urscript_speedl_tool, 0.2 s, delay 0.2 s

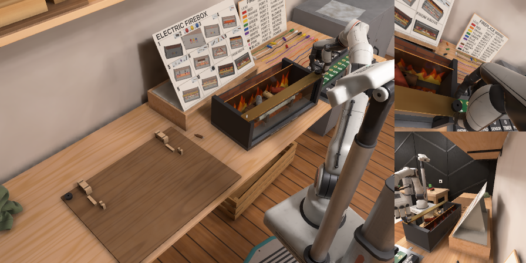R 566 1002 1501, -1 100 -1, -35 0 94, 16, tips 13 40 176, 31 91 179, 10 63 99, -14 59 88, -31 58 79. Base. Camera 1199, 0 68 73, 100 0 0

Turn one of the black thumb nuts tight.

speedl(in_tool([0.000, 0.000, 0.000, 0.00, 0.00, 0.00]), a=5)
rq_move(255)
set_thumb([0.029, 0.031, -0.002])
set_index([-0.023, -0.033, -0.005])
set_middle([0.000, 0.000, 0.000])
set_ring([0.000, 0.000, 0.000])
set_little([0.000, 0.000, 0.000])
set_base([0.000, 0.000, 0.00])
